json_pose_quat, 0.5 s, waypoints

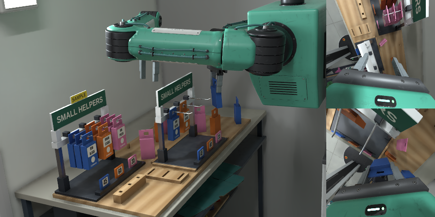R 418 -233 241, 8 7 -99, 69 -72 1, 55. L 579 26 344, 4 12 -99, 91 -42 -1, 72. Base. Camera -272 1444 724, 47 -83 -29, -88 -47 -8
{"right": {"position": [0.418, -0.233, 0.241], "rotation": [0.016, -0.927, -0.372, -0.050], "gripper": 0.055}, "left": {"position": [0.579, 0.026, 0.344], "rotation": [0.041, -0.841, -0.537, -0.050], "gripper": 0.072}, "base": [0.000, 0.000, 0.000]}

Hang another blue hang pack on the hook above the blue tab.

{"right": {"position": [0.367, -0.093, 0.230], "rotation": [0.004, -0.984, -0.168, -0.060], "gripper": 0.053}, "left": {"position": [0.609, 0.027, 0.250], "rotation": [0.074, -0.681, -0.727, -0.047]}}
